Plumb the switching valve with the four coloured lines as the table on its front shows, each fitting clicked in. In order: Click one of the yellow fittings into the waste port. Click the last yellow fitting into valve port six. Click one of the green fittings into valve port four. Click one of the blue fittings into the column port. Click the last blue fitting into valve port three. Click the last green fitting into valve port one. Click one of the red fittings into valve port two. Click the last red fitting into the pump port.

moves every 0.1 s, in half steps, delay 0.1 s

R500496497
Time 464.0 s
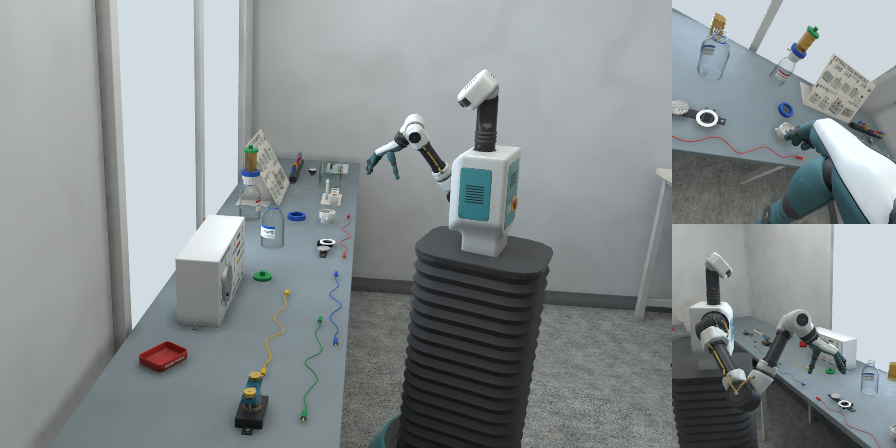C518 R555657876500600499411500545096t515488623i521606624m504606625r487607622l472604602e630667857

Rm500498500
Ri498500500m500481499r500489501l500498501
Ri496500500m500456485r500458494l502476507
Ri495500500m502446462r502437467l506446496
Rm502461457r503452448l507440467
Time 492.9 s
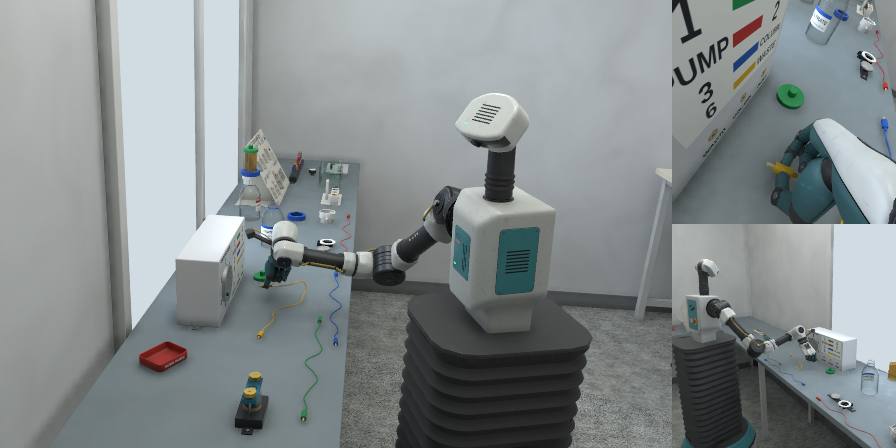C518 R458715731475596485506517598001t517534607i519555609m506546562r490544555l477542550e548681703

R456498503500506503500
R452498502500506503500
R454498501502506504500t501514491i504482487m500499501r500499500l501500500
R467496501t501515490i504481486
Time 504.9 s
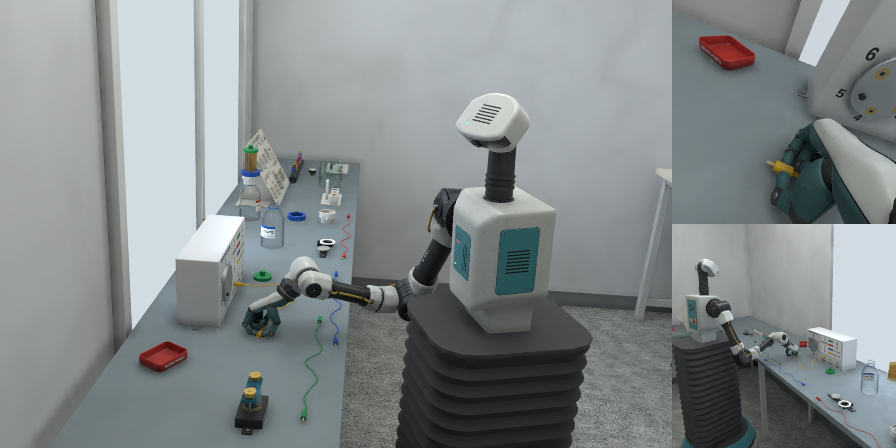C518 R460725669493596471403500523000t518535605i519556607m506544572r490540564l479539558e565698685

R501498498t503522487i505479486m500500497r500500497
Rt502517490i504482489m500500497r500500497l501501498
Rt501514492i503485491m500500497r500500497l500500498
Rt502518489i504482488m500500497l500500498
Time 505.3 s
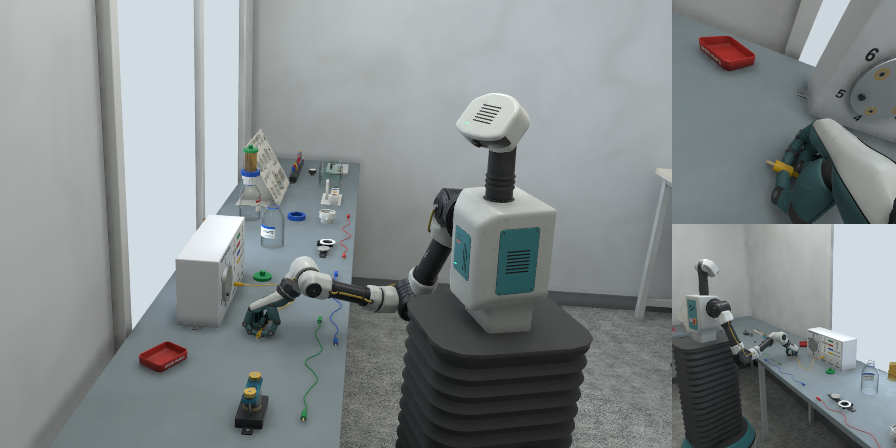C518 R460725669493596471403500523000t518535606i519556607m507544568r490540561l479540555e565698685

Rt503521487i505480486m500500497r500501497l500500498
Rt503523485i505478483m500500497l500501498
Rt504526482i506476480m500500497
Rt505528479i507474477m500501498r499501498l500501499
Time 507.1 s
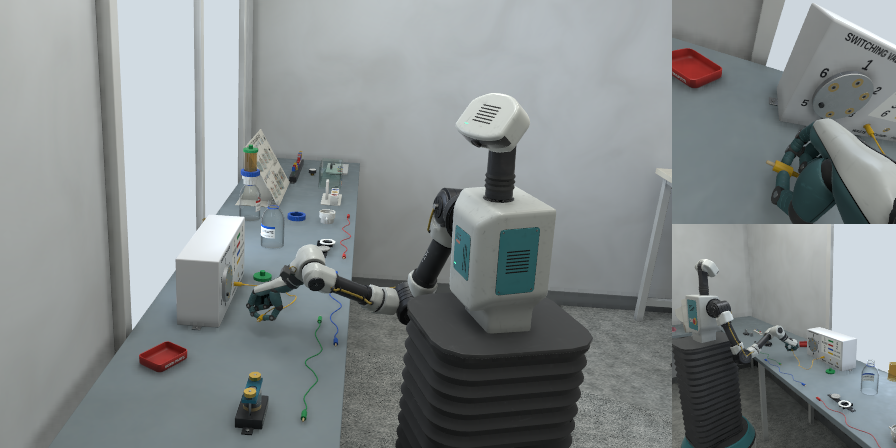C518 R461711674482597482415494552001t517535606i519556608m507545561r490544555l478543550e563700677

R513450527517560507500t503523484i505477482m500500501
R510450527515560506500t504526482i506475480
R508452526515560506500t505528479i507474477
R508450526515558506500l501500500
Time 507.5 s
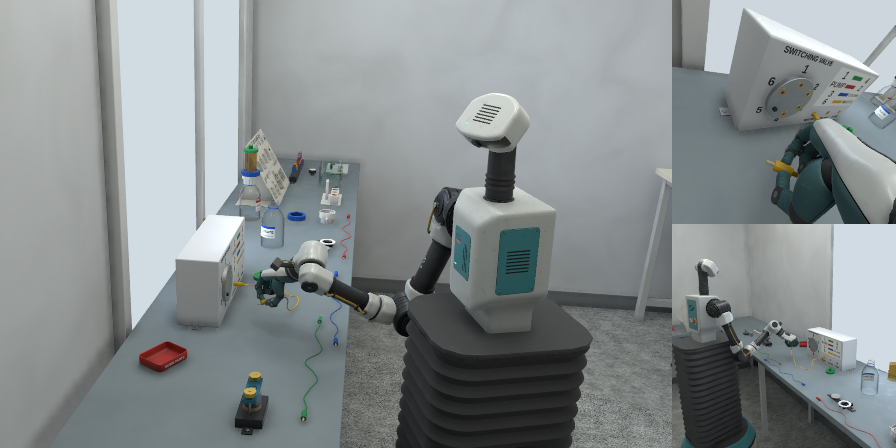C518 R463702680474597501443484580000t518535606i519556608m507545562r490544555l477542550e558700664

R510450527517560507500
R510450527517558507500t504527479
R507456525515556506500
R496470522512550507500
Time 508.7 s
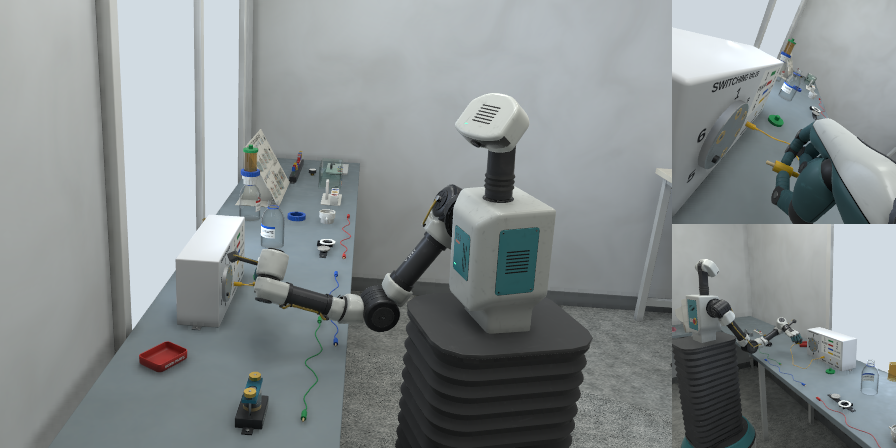C518 R456696691478591535506465594001t517535606i519556608m507546561r490544555l478543550e540692656

hold
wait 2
R503494500
hold
hold
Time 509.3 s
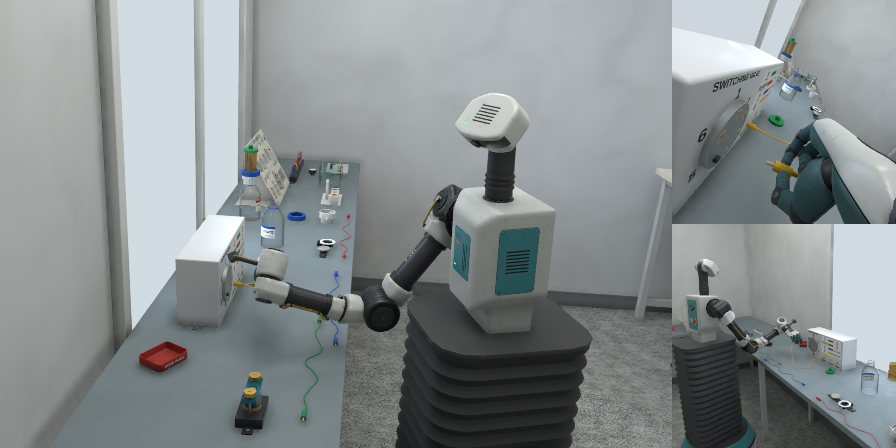C518 R456696692478591535505465594001t517535606i519556608m507545562r490544555l478542550e540692656

R502496497
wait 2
R493496500
R482496501499502502500
R464494501500504503500
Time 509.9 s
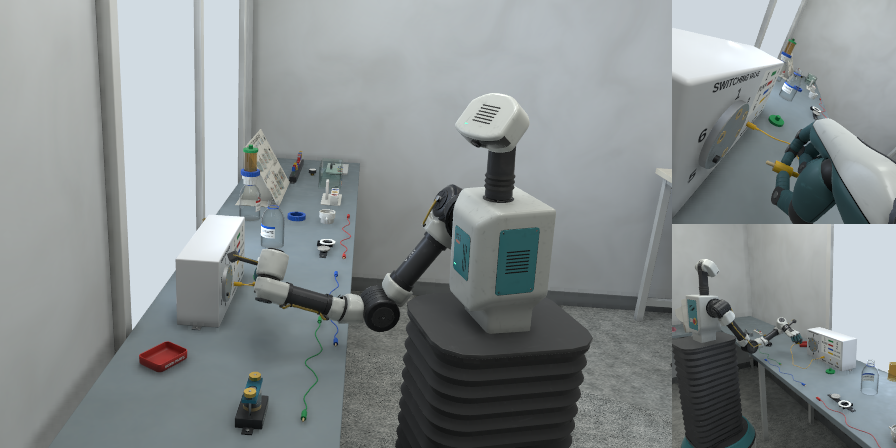C518 R456696691478591535505465594001t517535606i519556608m507545562r490544555l478542550e539691656

R454494501499504504500
R452494502
R456496503500502503500
R467496501
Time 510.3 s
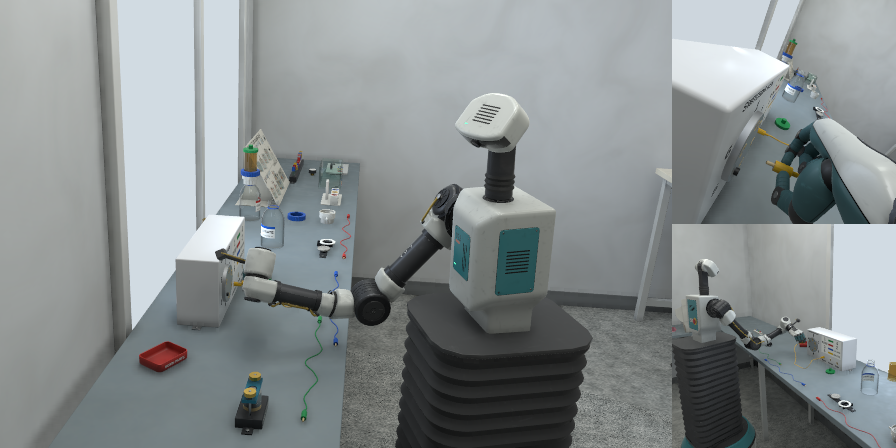C518 R446696692477591535508466594001t517535606i519556608m507545562r490544555l478542550e531685655

R481496499
R494496498499500502500
hold
hold
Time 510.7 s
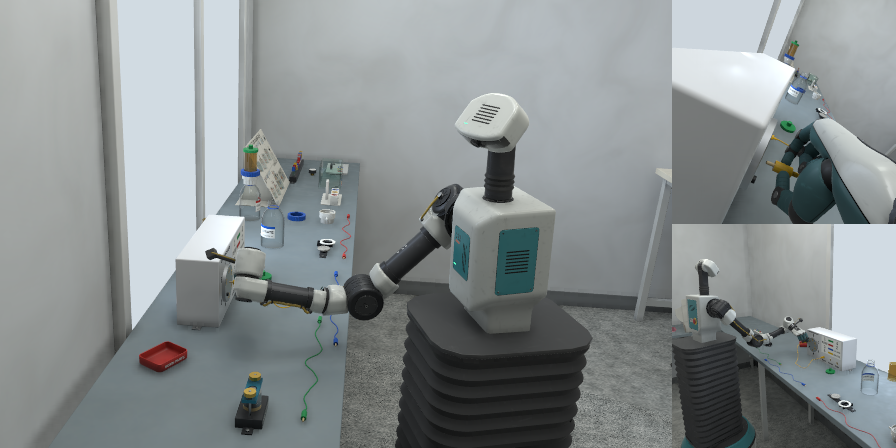C518 R442696692477591535509466594001t517535606i519556608m507545562r490544555l478542550e529683655

R498496499
R494496501502498501500
R492494501
R493496500
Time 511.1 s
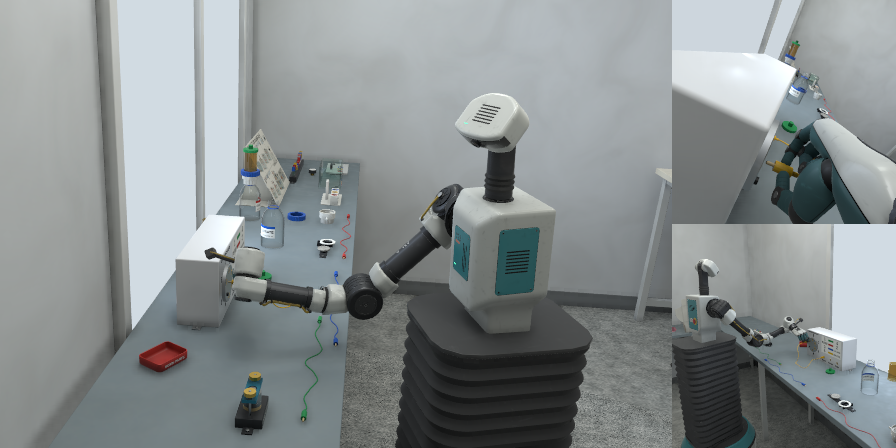C518 R441696693476590535509466594001t517535606i519556608m507545562r490544555l478542550e528683655

R493494500
R494496498
R494496498499502502500
R492496497500504503500t503517490i504483488m500500501r500499500
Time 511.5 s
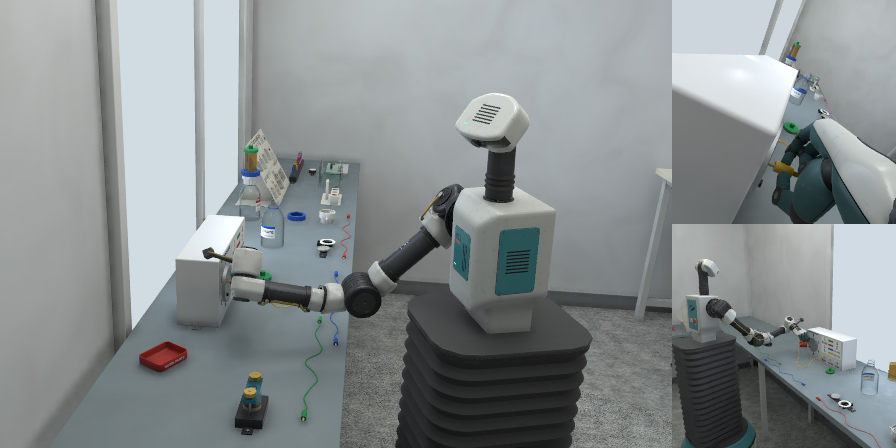C518 R440696693476590535509466594001t517535606i519556608m507545562r490544555l478542550e527681654

R494496498t504520488i505481486
Rt504522485i505479483
Rt505525483i506476481
Rt505527480i506475478
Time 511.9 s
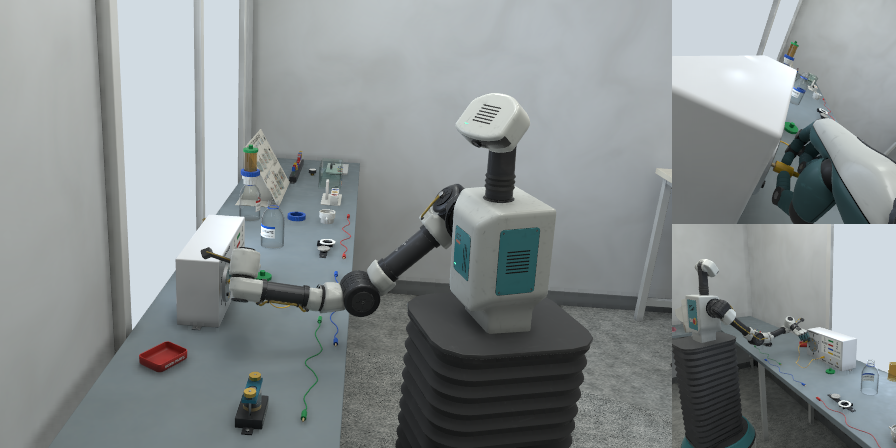C518 R439696692476590536511466593000t517535606i519556608m507545562r490543555l478542550e526681654

Rt506528479i507474476
hold
hold
R496496499
R493496500499502502500
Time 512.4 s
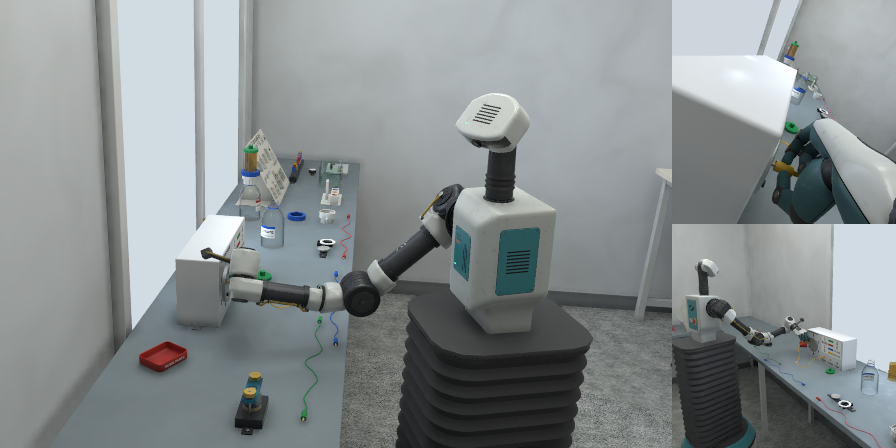C518 R439696692476590536511465593000t517536606i519556608m507545562r490543555l478542550e526681654

R490496500499504502500
R487494501500506503500
R486494499
R487496501500504503500
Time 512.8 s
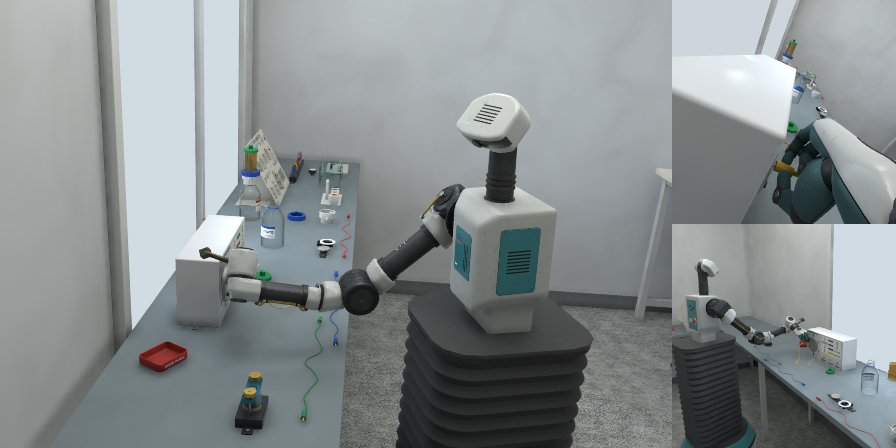C518 R438696692476590537514466593000t516536606i519556608m507545562r490543555l478542550e524679654

hold
R493494500
hold
hold
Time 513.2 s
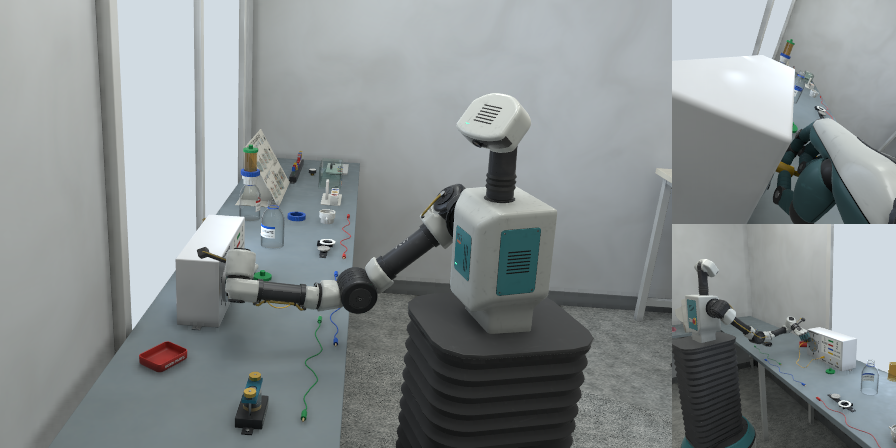C518 R438696692476590537515466593000t516536606i519556608m507545562r490543555l478542550e524678653

R498494499
R504496498
R507496498
R510496497
R510494497
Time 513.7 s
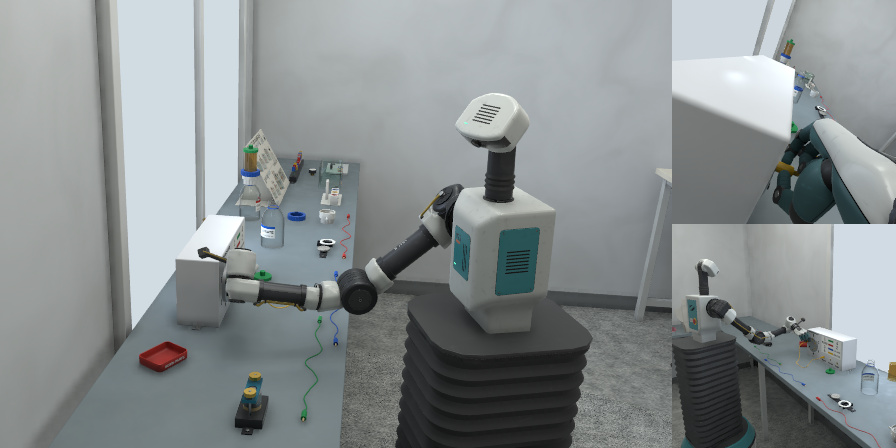C518 R438696692475590537515466593000t517536606i519556608m507545562r490543555l478542550e525679653

hold
hold
R504494498
hold
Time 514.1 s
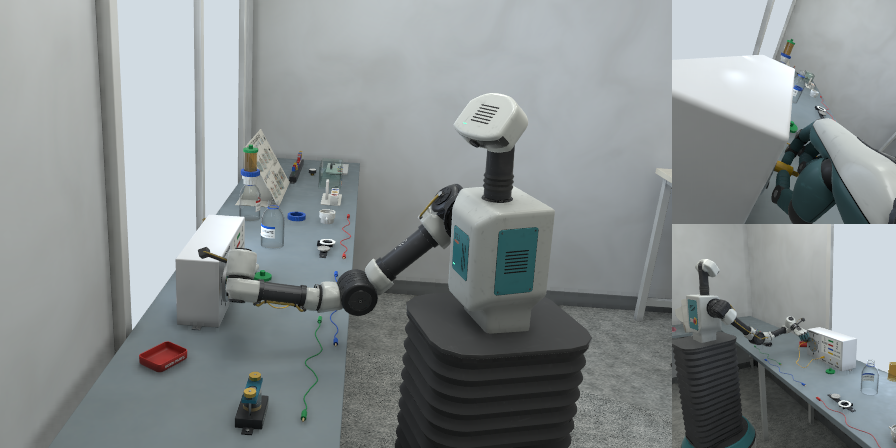C518 R438696692476590537515466593000t518536606i519556608m507545562r490543555l478542550e525680653

hold
hold
Rt504524483i506476481
Rt501511494i502488493
Rt500499500i500501500
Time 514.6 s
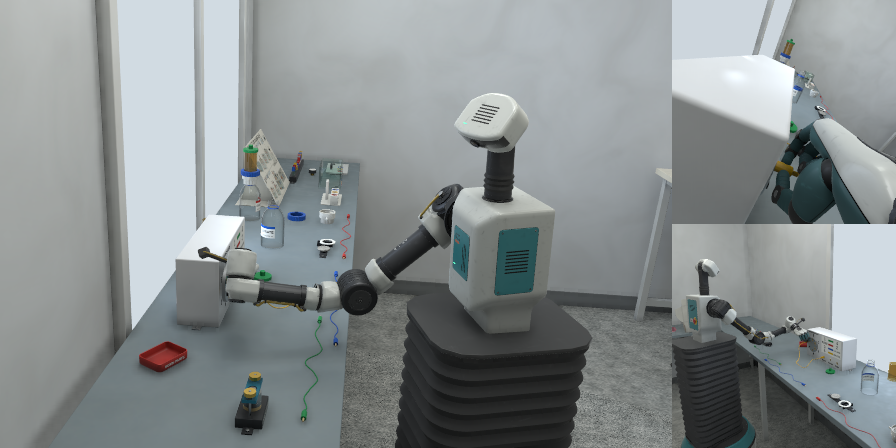C518 R438696692476590537515466593000t518536606i520556608m507545562r490543555l478542550e525679653

Rt500497500i499502500
Rt500495500i497504499
Rt500494500i498507499m500499504r500499504l501498502
Rt500497500i498507499m500498507l501498505
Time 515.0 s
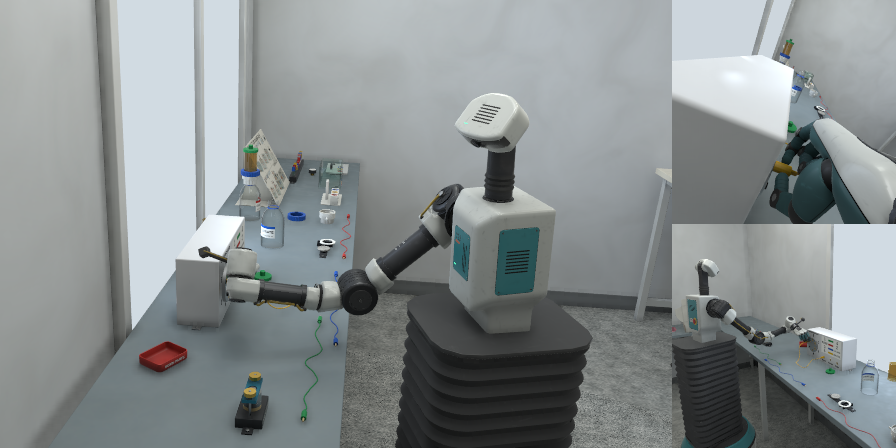C518 R438696692476590537515466593006t518531606i518560608m507545563r490543556l478542550e525679653

Ri499503500m500498507r500498506l500499504
Rt500501500m500500506r500499504l499501504
R507492498i500499500m500500505r500501503l500499504
R511484495r500500502l501499504
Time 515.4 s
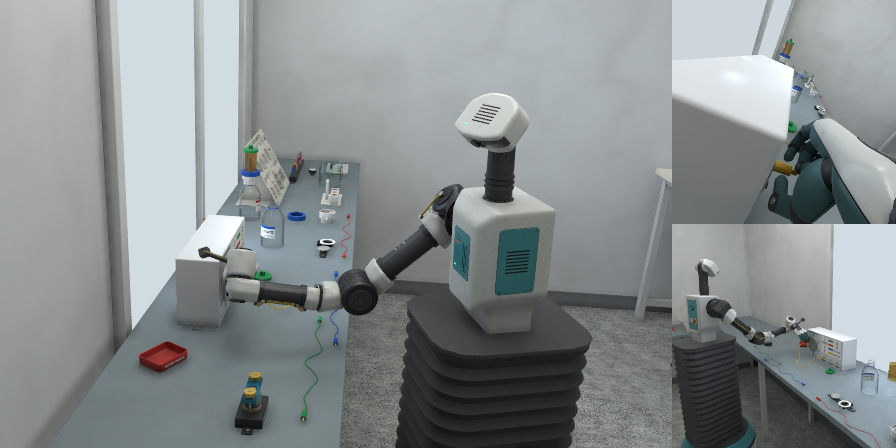C518 R438696692476590537515466593009t518530606i518564608m507543572r490541563l478540557e525679653

R523474489r500500502
R535464486
R555458486r500500502
R572454486r500499501
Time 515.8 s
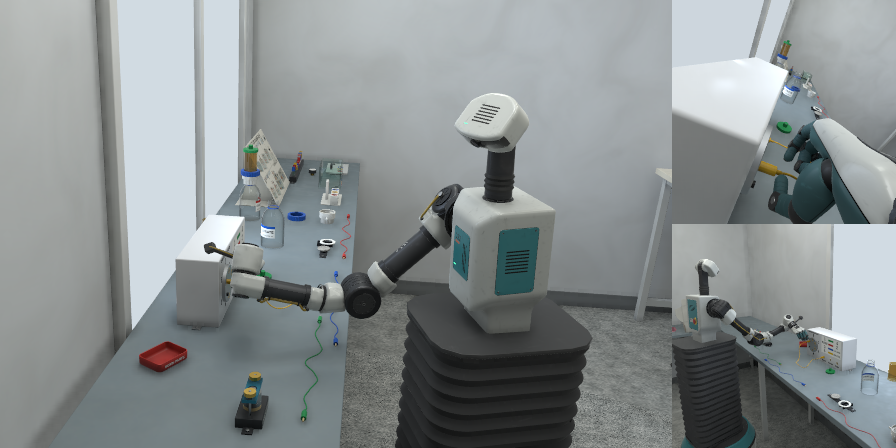C518 R445690690475590537515466593009t518530606i518564608m507543574r490541565l479539559e528683653

R582462486500492497500r500499501
R582470486498484496500
R568488485496474495500
R550502482494464495500
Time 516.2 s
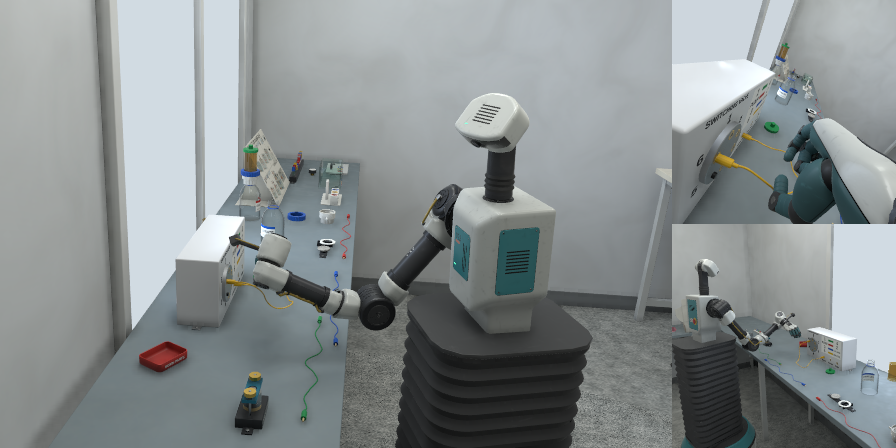C518 R460685687473591533505467594009t518530606i518564608m507543574r490540566l479539559e539691653

R536514482492452494500
R527520480491446491500
R524524480490444490500
R523524482490444490500
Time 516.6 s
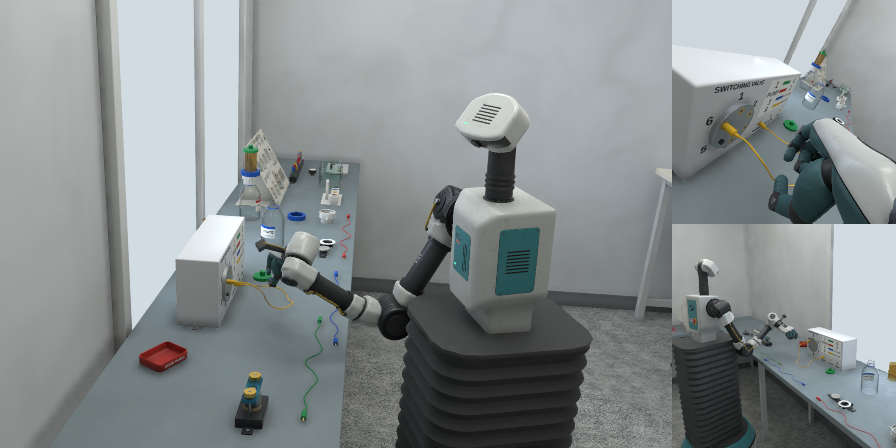C518 R465688684470593519475473593009t518530606i518564608m507543574r490540566l479539559e549697654

R523524482489442492500
R521524481489442492500
R523524479489442492500
R523524479489444492500
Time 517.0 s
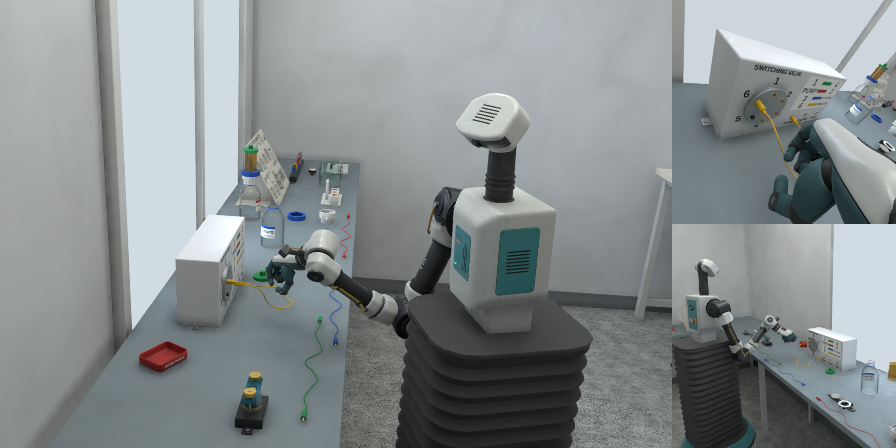C518 R470695679473596498435483574009t518530606i518564608m507543574r490540566l479539559e563701669

R520524480489444492500
R520524480489442492500
R521524478489442492500
R521524478489442492500
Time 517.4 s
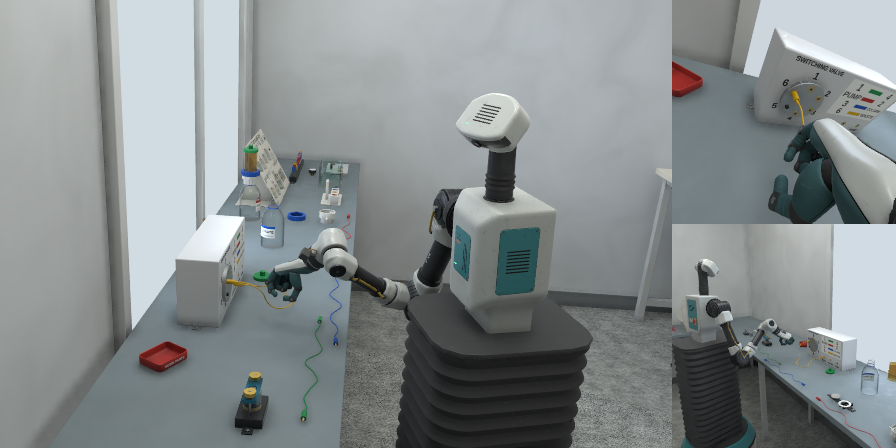C518 R474700675483597482411492544009t518530606i518564608m507543574r490540566l479539559e572696693

R518524479489448492500
R515520479489454492500
R512514484492464494500
R507510490495474496500
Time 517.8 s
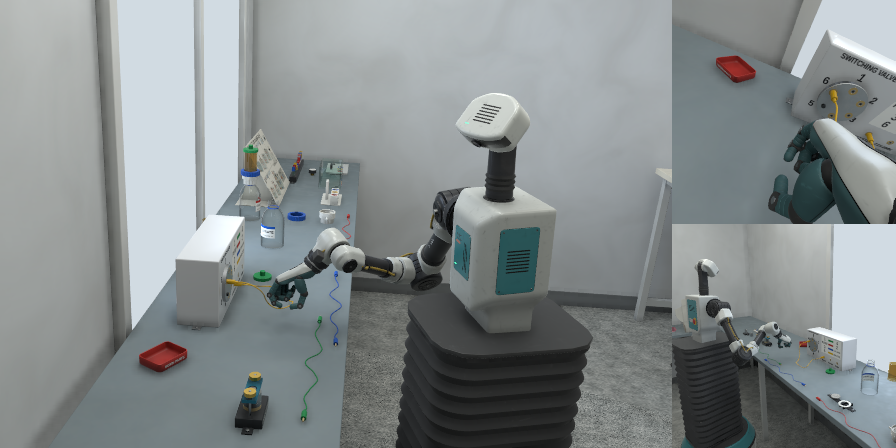C518 R478704671494596473401499516009t518530606i518564608m507543574r490540566l479539559e575686710

R502504494497488498500
hold
hold
R498498499500500500500
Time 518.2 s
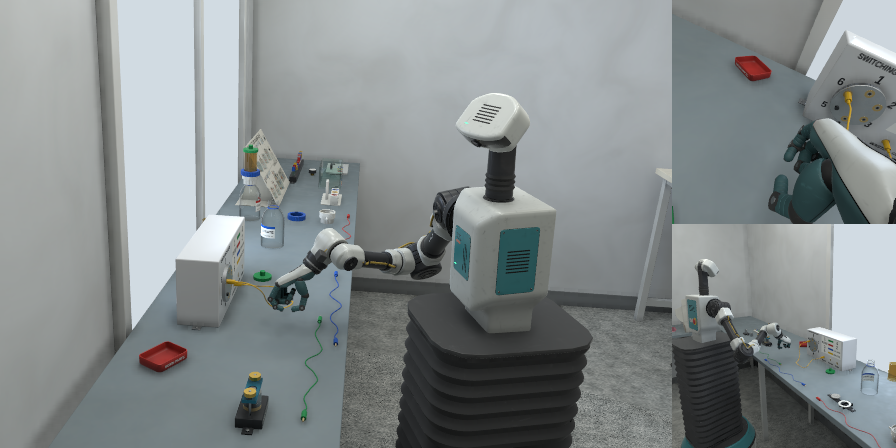C518 R479706671498596471400500508009t518530606i518564608m507543574r490540566l479539559e575680717

hold
hold
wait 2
R498498496
hold
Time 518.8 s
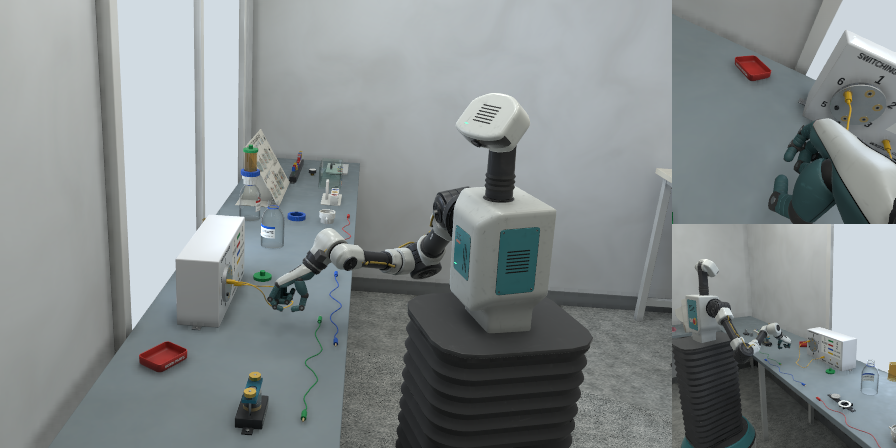C518 R478706671498596471400500507009t518530606i518564608m507543574r490540566l479539559e575680717

hold
hold
B500501500
B500508500
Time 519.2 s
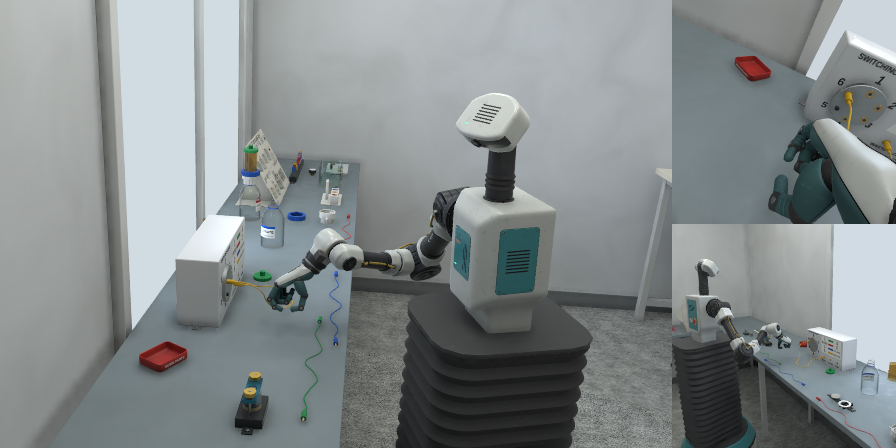C518 R478706671498596471400500507009t518530606i518564608m507543574r490540566l479539559e575680716

B501519499
B501531499
B501541499
B501550498
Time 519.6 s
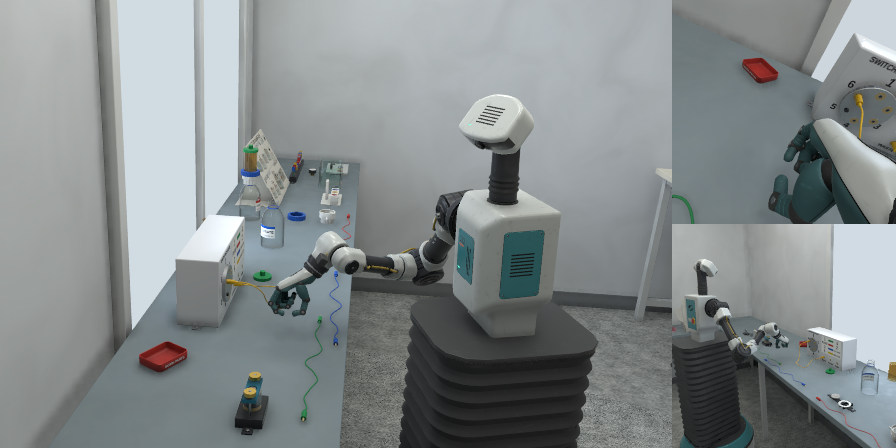C518 R480706662498596470400500508009t518530606i518564608m507543574r490540566l479539559e576681709

B502557498
B502564497
B502566497
B502568497
